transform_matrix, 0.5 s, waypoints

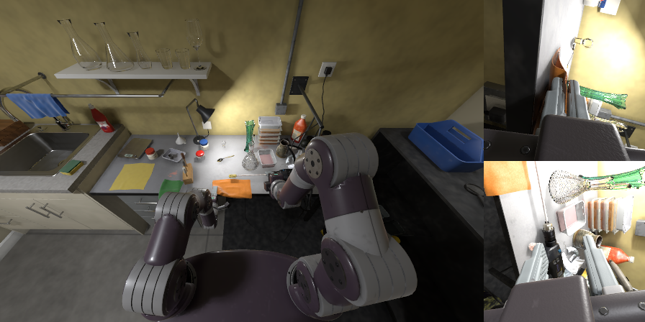R 457 -127 1077, 78 12 -62, 61 9 79, 44. L 557 162 828, 99 0 -17, 17 0 99, 7. Base. Head 0 48. Camera 22 0 1685, 67 0 -74, 0 -100 0
right matrix: -0.152 0.609 0.779 0.457 0.988 0.089 0.123 -0.127 0.005 0.788 -0.615 1.077; gripper: 0.044
left matrix: -0.002 0.170 0.986 0.557 1.000 -0.002 0.002 0.162 0.002 0.986 -0.170 0.828; gripper: 0.007
base: 0.000 0.000 0.000
head: -0.002 0.838

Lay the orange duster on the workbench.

right matrix: -0.152 0.608 0.779 0.457 0.988 0.089 0.123 -0.127 0.005 0.789 -0.615 1.077
left matrix: 0.089 0.145 0.985 0.557 0.856 -0.518 -0.001 0.149 0.510 0.843 -0.170 0.860
